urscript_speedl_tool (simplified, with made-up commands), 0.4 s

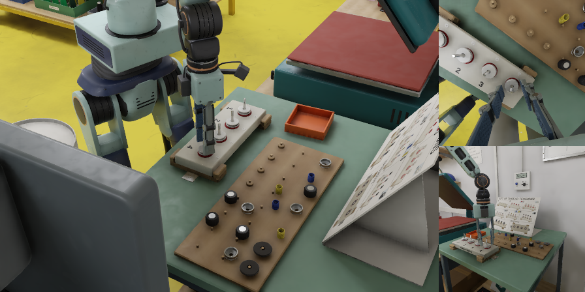R -40 696 937, 0 100 0, 32 0 -95, 40. Base. Camera 771, -1 61 79, 100 1 0

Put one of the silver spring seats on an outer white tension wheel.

speedl(in_tool([0.099, 0.044, -0.079, 0.00, 0.00, 0.00]), a=5)
rq_move(192)
set_base([0.000, 0.000, 0.000])
